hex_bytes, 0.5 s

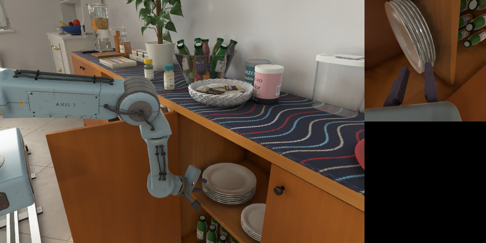R 53 604 765, 70 54 47, -44 84 -30, 30. Base. Camera 676, -1 39 92, 100 2 0

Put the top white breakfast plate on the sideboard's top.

7F47FD835800800800952800800800
